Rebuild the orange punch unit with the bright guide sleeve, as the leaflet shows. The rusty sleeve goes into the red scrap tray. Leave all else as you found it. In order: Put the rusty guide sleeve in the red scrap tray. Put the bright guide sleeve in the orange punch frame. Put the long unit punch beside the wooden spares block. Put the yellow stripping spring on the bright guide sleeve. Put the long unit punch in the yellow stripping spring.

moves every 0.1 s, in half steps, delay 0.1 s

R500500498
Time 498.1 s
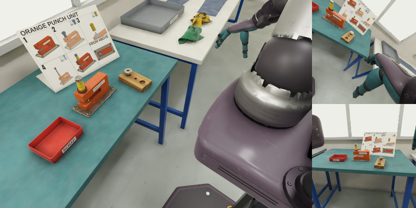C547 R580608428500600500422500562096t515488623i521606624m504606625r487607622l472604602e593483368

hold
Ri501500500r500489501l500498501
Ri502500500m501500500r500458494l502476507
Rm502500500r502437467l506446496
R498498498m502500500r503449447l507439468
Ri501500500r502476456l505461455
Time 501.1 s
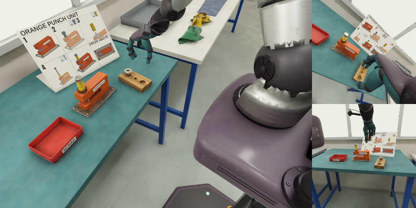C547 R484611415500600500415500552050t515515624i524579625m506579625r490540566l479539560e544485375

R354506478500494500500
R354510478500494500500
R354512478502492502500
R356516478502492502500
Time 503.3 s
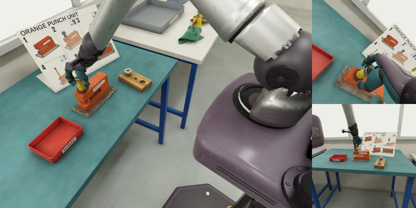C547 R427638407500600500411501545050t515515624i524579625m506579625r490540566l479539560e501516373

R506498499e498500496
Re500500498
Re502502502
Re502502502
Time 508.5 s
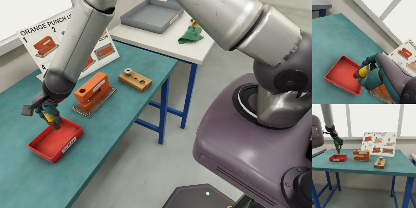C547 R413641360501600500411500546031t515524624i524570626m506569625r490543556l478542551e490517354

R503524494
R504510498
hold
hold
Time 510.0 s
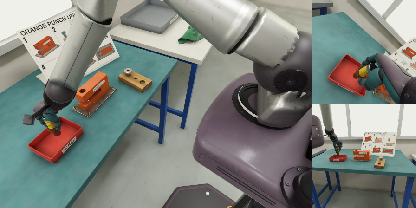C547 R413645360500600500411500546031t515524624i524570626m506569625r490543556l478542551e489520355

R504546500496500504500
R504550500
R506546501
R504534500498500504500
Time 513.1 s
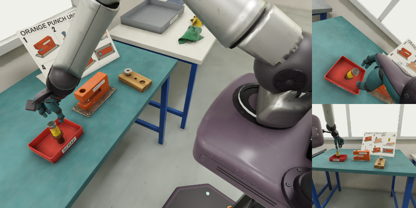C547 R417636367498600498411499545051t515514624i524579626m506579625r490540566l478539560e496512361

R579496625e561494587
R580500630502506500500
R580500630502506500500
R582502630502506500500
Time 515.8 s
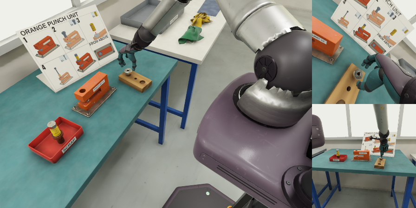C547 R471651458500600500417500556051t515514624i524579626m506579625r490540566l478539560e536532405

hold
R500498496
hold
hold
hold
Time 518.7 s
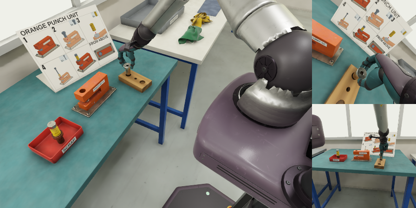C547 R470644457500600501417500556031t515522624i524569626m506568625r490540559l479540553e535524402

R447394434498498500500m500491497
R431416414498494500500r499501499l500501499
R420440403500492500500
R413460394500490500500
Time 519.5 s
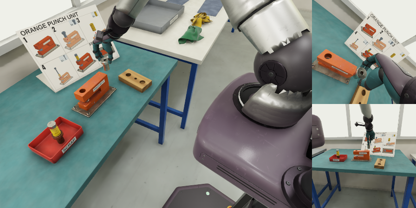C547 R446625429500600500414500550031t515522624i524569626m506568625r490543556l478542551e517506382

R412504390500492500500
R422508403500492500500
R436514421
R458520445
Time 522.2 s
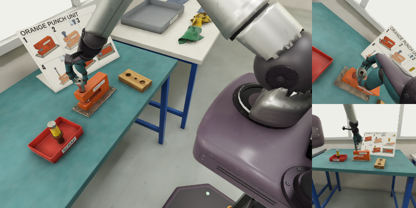C547 R428633408500600497411501545031t515522624i524569626m506568625r490543556l478542551e503512373

R504514498
R502514498
R502512500
R502512500
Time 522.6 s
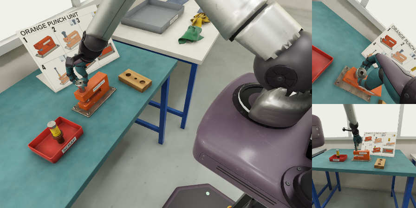C547 R428636407500600497411501545031t515522624i524569626m506568625r490543556l478542551e503514374

R504512500
R504512498
R504512498
R502512500
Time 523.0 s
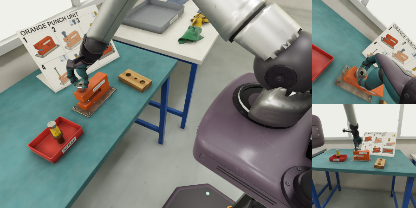C547 R428638407500600497411501545031t515522624i524569626m506568625r490543556l478542551e503516376

R502512500
R504512500
R504512500
R504512500
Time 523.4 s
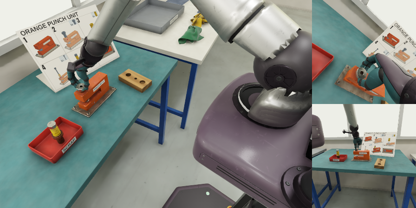C547 R428641407500600497411501545031t515522624i524569626m506568625r490543556l478542551e503518377

R502512500
R502512498
R502508498
hold
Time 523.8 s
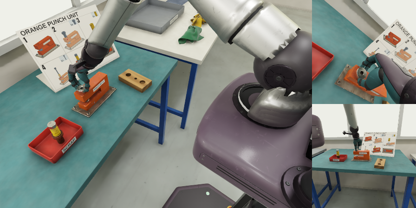C547 R428643407500600497411501545031t515522624i524569626m506568625r490543556l478542551e503520378

hold
R504500500
hold
hold
Rt501513497i499492498m500495498
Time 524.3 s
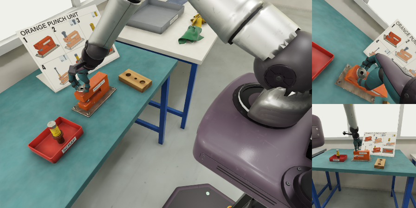C547 R428643407499600497411501545031t515522624i524569626m506568625r490543556l478542551e503520378

Rt500501500i500499500m500499500
R504500500500498500500t500498500i500502500m500502500
Rt500497500i500504500m500504500
Rt500492499i500510499m500510500r500499502l500499501
R502500498t500492500m500513501r500498504l501498503
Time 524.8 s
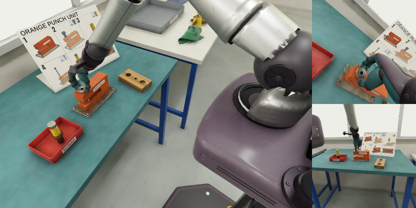C547 R428643408499600497411501545037t515519624i524572626m506570625r490543556l478542551e503520379

Rt500496500i499506500m500512501r500497505l501498506
Ri499501500m500504500r500499506l500500504
Rm500499500l500500502
Rt500501500r500500504l500500502
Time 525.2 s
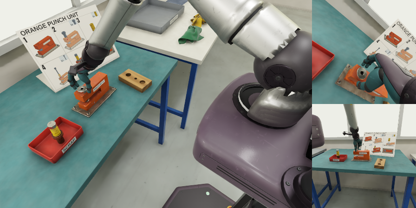C547 R428643407500600497411501545052t515513624i524580625m506582625r490540562l478540556e503521379

R502486500m500498500r500500502
R502468500r500500502
R500456486t500505500i500495500m500495500l501499502
R492452463m500495500
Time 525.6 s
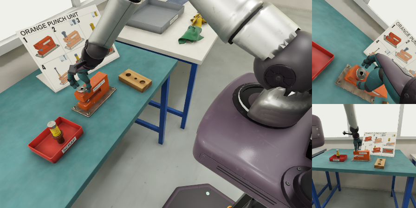C547 R428641407500600497411501545050t515514624i524579625m506579625r490541565l478540558e503518377

R480460429t500505500i500495500m500495500
R471470398502500500500t500503500i500499500m500498500
R464478373t501510499i500495500m500495499r500500498l500501498
R461482361t500503500i500498500m500498500r500499500l500501500
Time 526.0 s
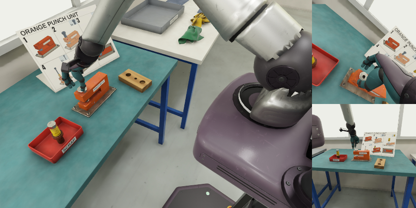C547 R424635396499600497411501545039t515520624i524574625m506574625r490541566l479539559e499511366

R459486359502500498500t500498500i501500500m500501500r500500501
R459488359504500498500i500502500r500500501l500500501
R462492369t500497500
R468498386
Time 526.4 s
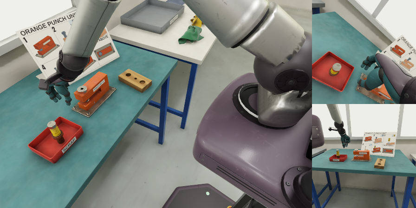C547 R417633374500600499411501545038t515520624i524573625m506574625r490540566l479539559e490509342

R477510417
R489522453
R496526479e487522489
R501520494e491516505
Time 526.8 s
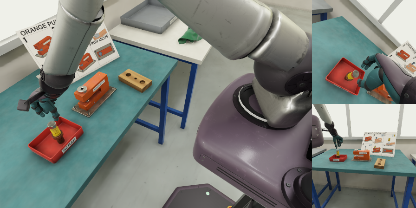C547 R413635360500600500411500545039t515520624i524574625m506574625r490540566l479539559e487512330

Re495510506
hold
hold
hold
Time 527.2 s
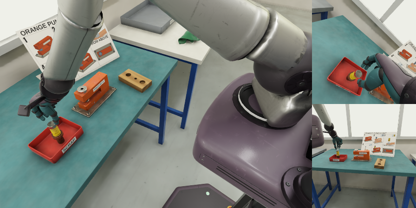C547 R413637360500600500411500545039t515520624i524574625m506574625r490540566l479539559e487513331

R504512498t500503500i500497500m500496500
R504524498t500504500i500498500m500498500
R504534498t500504500i500496500m500496500
R502532498t500504500i500495500m500495500e491524523
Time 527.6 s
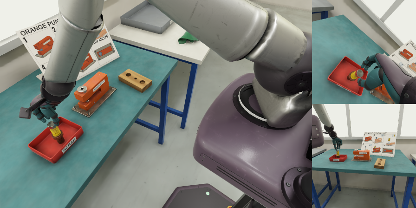C547 R413640360500600500411500545033t515523624i524571625m506571625r490540566l479539559e486515333

R502522498t500504500e494518517
Ri500495500m500495500e497510510
Rt500503500i500495500m500495500
Rt500503500i500499500m500495500
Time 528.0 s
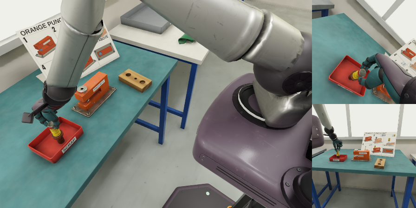C547 R413643359500600500411500545024t515527624i524566626m506565625r490540566l479539559e485517336

Rt500499500i500501500m500495500
Rt500506499i499496499m500498499
Rt501513496i499492498m500495497r500500497l500500497
Rt501511497i499494498m500497498l501500497
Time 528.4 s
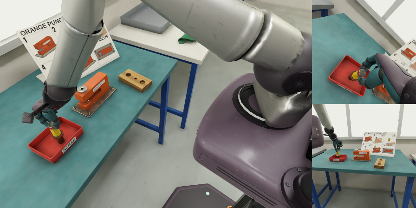C547 R413643359500600500411500545021t515528624i523565625m506563625r490540565l479539559e485517336

Rt501512497i499494498m500496498r500500497
Ri499493498r500500497l501501498
R504488500l500500498
R504470500r500500497l500500498
R504446500r500500497l500500498
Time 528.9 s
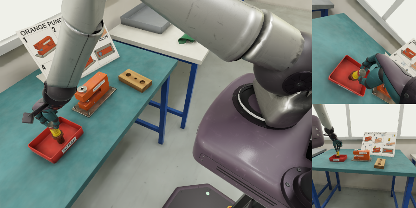C547 R413643359500600500411500545021t515528624i524565625m506563625r490540561l479540555e486516335

R502428500
R502418500t501512497m500495498r500501497l500501498
R502414500t501514496i499492498m500494498l500501498
R504414500t502516495i499491497
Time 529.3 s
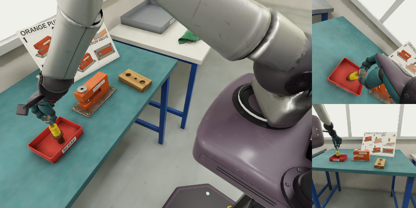C547 R413632359500600500411500545020t515529624i524565625m506563625r490541558l479540553e489509326

R504416500t502517495i499490497m500493497r499501499l500501499
R509430507t502517495i498489497m500492497l500501499
R518450518r499501499
R534472542
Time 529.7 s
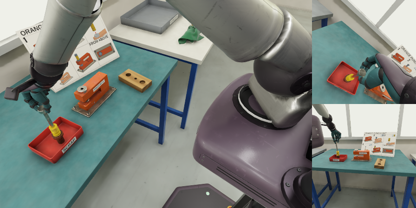C547 R414620360500600500411500545019t515529624i524565625m506562625r490542557l478542551e492504318

R553488570
R570498592500502500500
R583504606500504500500
R588506612500506500500
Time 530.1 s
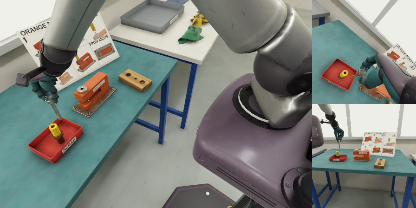C547 R421618371500600500411500545019t515529624i524565625m506562625r490542556l478542551e498497337

R590508613500508500500
R592510615500508500500
R592512615500508500500e583504644
R592512617500508502500e586512634
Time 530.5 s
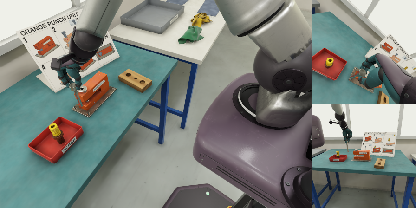C547 R435620389501600500413501549019t515529624i524565625m506562625r490542556l478542551e509496361

R592514617e587516620
R592514617500506502500e585520604
R592516617500506500500e582524592
R592516617500508500500
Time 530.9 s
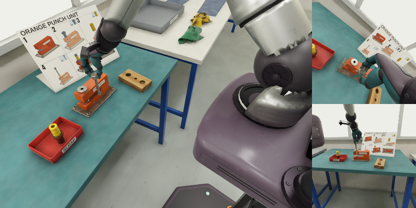C547 R450623408500600500415500552019t515529624i524565625m506562625r490542556l478542551e523498380

R590516617500508500500
R590518615500508500500
R590520615500508500500
R590522613500508500500
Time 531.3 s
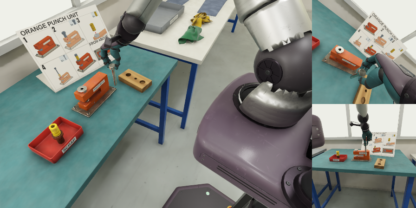C547 R463626427500600500417500556019t515529624i524565625m506562625r490542556l478542551e535503391

R588522612
R580522599
R565524582
R546526553
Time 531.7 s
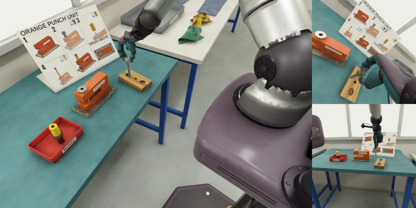C547 R477630445500600500419500558019t515529624i524565625m506562625r490542556l478542551e545509398

R525530529
R511526509
R504518502
R500508498t503518495m499494498r500501500
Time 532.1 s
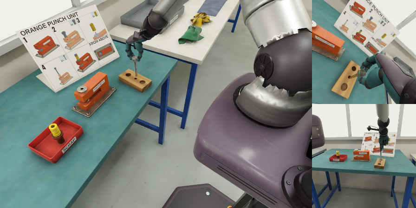C547 R481634450500600500419501558019t515529624i524565625m506562625r490542556l478542551e548514402

R500502498
hold
hold
hold
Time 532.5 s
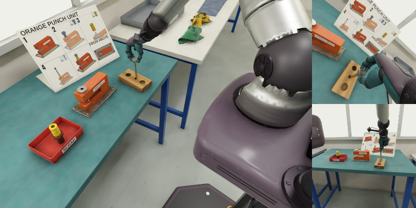C547 R481635450500600500419500558019t516529624i524565626m505562625r490543556l478542551e548514402

hold
hold
R500498496
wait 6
R500498498500502502500t501517495i499488497
R498502500498502504500
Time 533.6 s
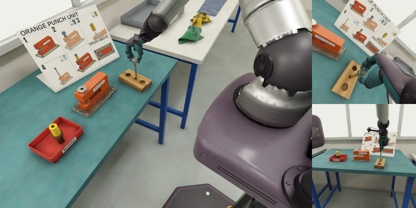C547 R481635450500600500419500558019t516529624i524565626m505562625r490543556l478542551e548514402

R498506500
R500510500
R500512498500500502500
R500512498
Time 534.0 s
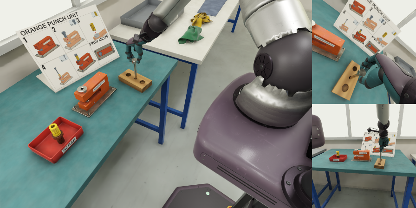C547 R481637450499600499419500559019t515530624i525565626m505562625r490543556l478542551e549516403

R500512498
R502512498
R502514498
R502514498
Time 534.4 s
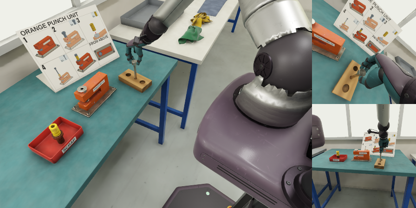C547 R481639450498600499419499559019t515530624i525565626m505562625r490543556l478542551e550519404

R500512498
R500512498
R500512498
R500512498t503517495i497488496
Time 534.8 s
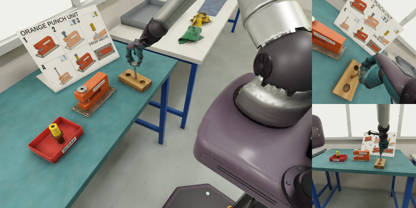C547 R480642450498600499419499559019t515530624i525565626m505562625r490543556l478542551e550521405

hold
hold
hold
hold
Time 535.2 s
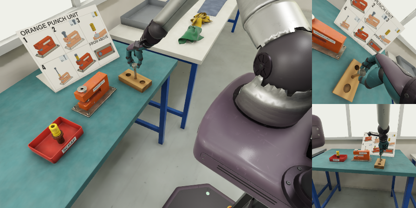C547 R480643450498600499419499559019t515529624i524565626m505562625r490543556l478542551e551522406

R502498496500498500500t502509498i499493498m500497499
Rt500501500i500499500m500499500
Rt500498500i500502500m500502500
R500498498500498500500t500496500i500504500m500504500
Rt500492500i500509500m500511500r500499502l500499501
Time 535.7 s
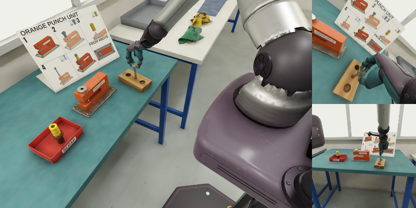C547 R481643450498600499419499558024t515527624i524567626m505564625r490543556l478542551e551522406

Rt500492500i500508499m500511500l500498504
R502500498t500495500i500505499m501507500r500498506l501497504
Ri500501500r500499504l501499505
hold
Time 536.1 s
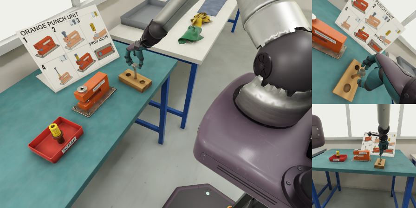C547 R481643450498600499418499558039t515520624i524575625m506574625r490541561l478539555e551522406

Rr500500502l500500503
Rr500500502l501499502
R500488498r500500502l500500502
R500472498r500500502
R497462492r500500502l500500501
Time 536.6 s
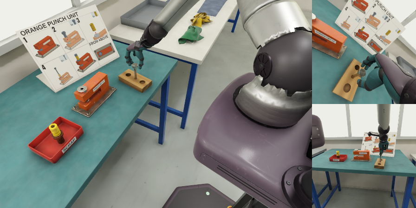C547 R481643450498600499418499558039t515519624i524574626m506574625r490541564l478539559e551521405

R490462483r500500502
R474470461
R453478436
R435486410
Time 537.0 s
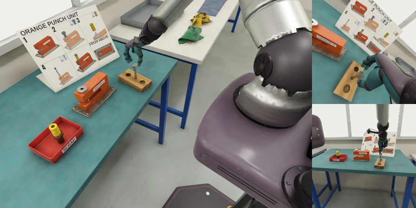C547 R478637447498600499418499558039t515519624i524574626m506574625r490541566l478539560e548516403

R423488395
R418492386e429478466
R414492384e422480461
R414496382e416484457
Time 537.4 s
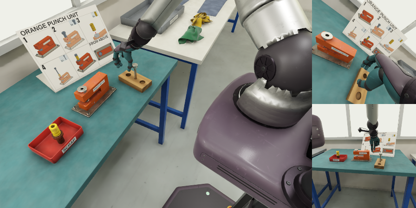C547 R466635431498600499418499558039t515519624i524574626m506574625r490541566l478539560e537512397

R414496382502500498500e411484450
R415496380
R415496380
R415498380
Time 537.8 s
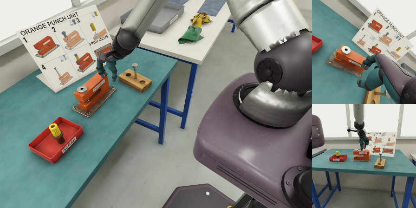C547 R452635412499600500418499558039t515519624i524574626m506574625r490541566l478539560e523509389

R414498382e410498426
R414498384e412500422
R414498384e416504418
R414500382500500498500e419508415
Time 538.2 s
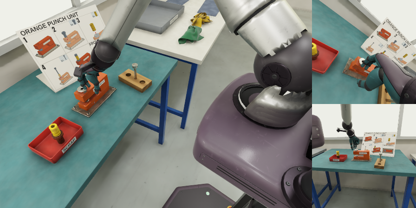C547 R438635393499600500418499558039t515519624i524574626m506574625r490541566l478539560e509509377

R416502382
R416504382
R418504384
R425508395
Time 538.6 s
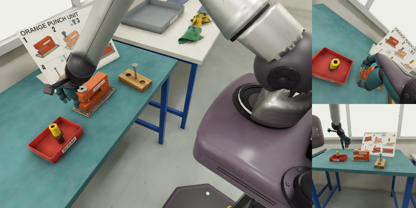C547 R424636374500600500418500558039t515519624i524574626m506574625r490541566l478539560e497512363

R437510413
R458516439
R478522465
R492522485
